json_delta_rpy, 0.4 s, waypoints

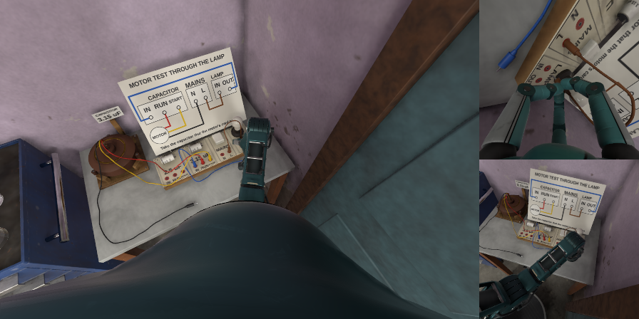R 595 32 85, 59 37 -72, 54 48 69, 0, tips 0 0 145, 10 6 150, -10 6 150. Camera 97 5 818, 49 4 -87, 8 -100 0

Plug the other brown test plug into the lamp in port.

{"arm": {"position": {"x": -0.3, "y": -0.8, "z": -6.9}, "rotation": {"roll": -0.1, "pitch": 0.0, "yaw": 0.1}, "grip": 0.07, "thumb": {"thumb_x": 0.0, "thumb_y": 6.9, "thumb_z": -4.6}, "index": {"index_x": -24.2, "index_y": -14.1, "index_z": -18.2}, "middle": {"middle_x": 24.2, "middle_y": -14.1, "middle_z": -18.2}}}
